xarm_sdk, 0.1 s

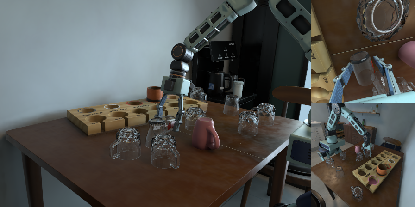R 539 153 33, -2 30 -95, -100 -6 0, 77. Camera -81 898 373, 65 -71 -26, -73 -68 2
arm.set_servo_cartesian([539.3, 152.5, 32.6, 179.8, 17.4, -86.8])
arm.set_gripper_position(474)

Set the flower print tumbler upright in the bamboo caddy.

arm.set_servo_cartesian([538.8, 159.0, 33.2, 180.0, 4.3, -86.8])
